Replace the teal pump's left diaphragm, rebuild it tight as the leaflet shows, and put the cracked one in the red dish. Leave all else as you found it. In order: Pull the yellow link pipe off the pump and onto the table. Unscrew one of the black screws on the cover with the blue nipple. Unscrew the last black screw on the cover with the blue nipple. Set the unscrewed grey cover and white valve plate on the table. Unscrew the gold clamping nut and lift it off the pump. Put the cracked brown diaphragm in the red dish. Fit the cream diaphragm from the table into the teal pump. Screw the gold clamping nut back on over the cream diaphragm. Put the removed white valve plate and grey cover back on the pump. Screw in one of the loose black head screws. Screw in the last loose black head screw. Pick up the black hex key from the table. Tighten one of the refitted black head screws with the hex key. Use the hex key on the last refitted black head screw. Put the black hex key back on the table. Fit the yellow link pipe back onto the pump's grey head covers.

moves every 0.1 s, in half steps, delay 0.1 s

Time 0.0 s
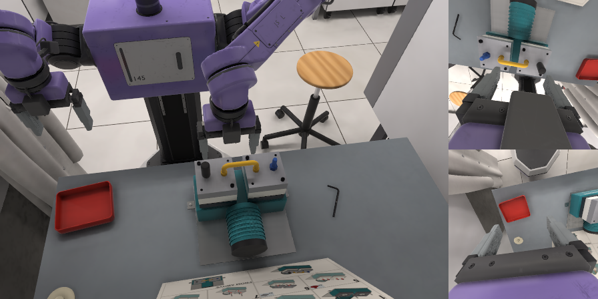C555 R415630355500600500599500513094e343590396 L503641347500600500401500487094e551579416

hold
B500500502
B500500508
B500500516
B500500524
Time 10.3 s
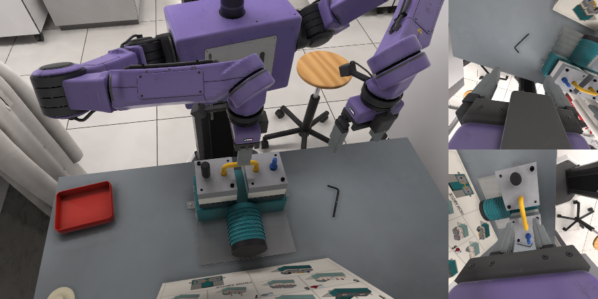C555 R511647349500600500487500599039e427601354 L573641353500600500405500470094e609579429

R497556501
R498556499e495532488
R500552500e498532487
R500546500
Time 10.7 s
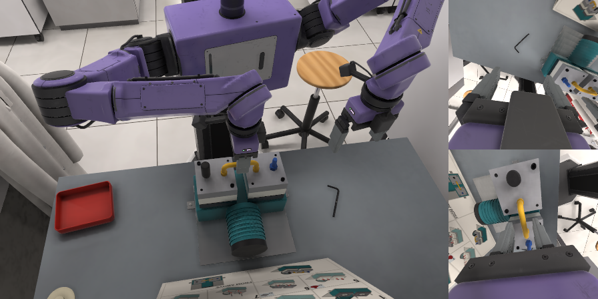C555 R510656349500600500487500599039e427605352 L573641353500600500405500470094e609579429

R500534500
R500522500
hold
hold
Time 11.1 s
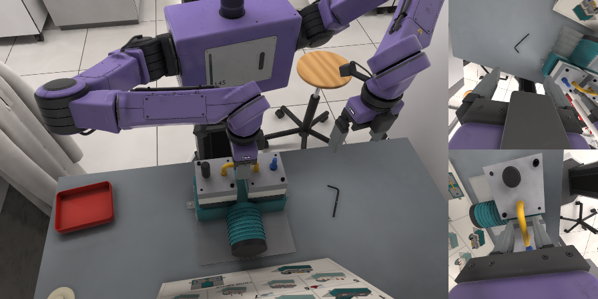C555 R510661349500600500487500599039e427608351 L573641353500600500405500470094e609579429

hold
R499500502500500500461
hold
hold
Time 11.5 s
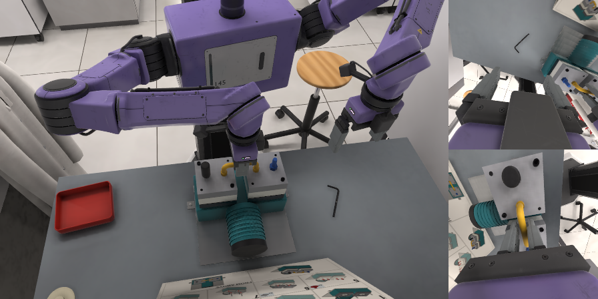C555 R510662349500600500487500599011e427609351 L573641353500600500405500470094e609579429

R500500500
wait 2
R500496500
R500490500
R500480500
R500468500
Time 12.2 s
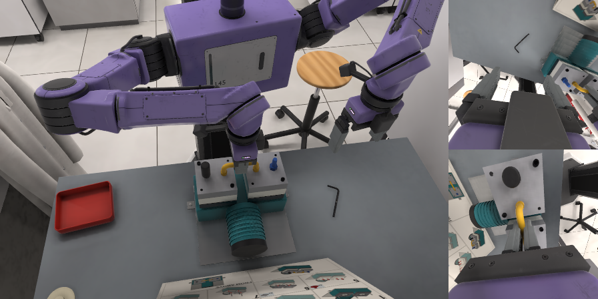C555 R510661349500600500487500599010e426608351 L573641353500600500405500470094e609579429

R495448497
R485428494e489472517
R464414483e471472525
R440412472e454478530
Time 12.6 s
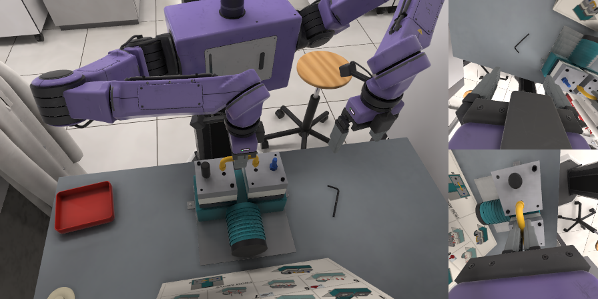C555 R509652348500600500487500599010e426605353 L574641353500600500405500470094e609579429

R413434460e434494535
R393464450e420514534
R383504444e411538534
R379534442499500502500e411554534
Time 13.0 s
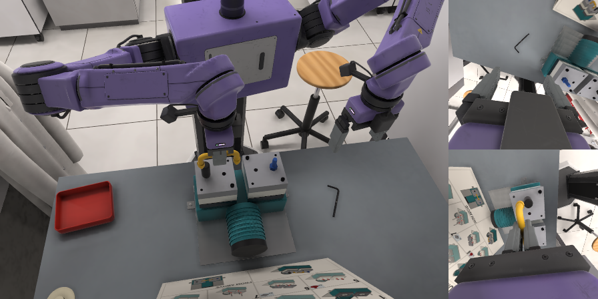C555 R496642342501600500487500599010e416603358 L573641353500600500405500470094e609579429

R382558446e415566536
R389574450
R405592458
R423610466
